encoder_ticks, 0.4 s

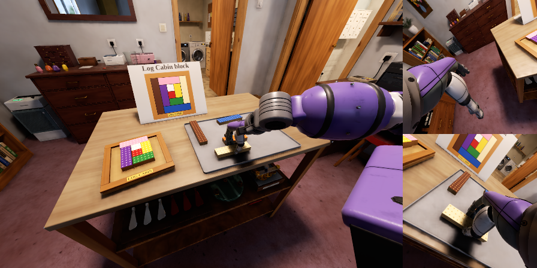R joints 93 98 -64 136 55 -63 65, 431 -361 34, 0 0 -100, 96 -27 0, 28, tips 16 24 124, 23 67 126, 6 66 125, -10 40 59. L joints 114 79 -36 115 85 -98 32, 462 353 246, 0 0 -100, -100 0 0, 96, tips 15 12 123, 21 -106 124, 4 -106 125, -12 -107 122. Torso joints 261. Base. Head -35 37. Camera 199 -50 376, 65 -46 -61, -58 -81 0
3109,3163,1323,3595,2676,1330,2786,28,16,24,124,23,67,126,6,66,125,-10,40,59,3349,2944,1636,3361,3010,929,2413,96,15,12,123,21,-106,124,4,-106,125,-12,-107,122,261,0,0,2048,1644,2473

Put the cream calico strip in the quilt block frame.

3145,3129,1402,3559,2816,1321,2590,13,17,53,115,21,52,121,5,52,119,-10,41,57,3349,2943,1636,3361,3009,929,2413,96,15,12,123,21,-106,124,4,-106,125,-12,-107,122,261,0,0,2048,1645,2473
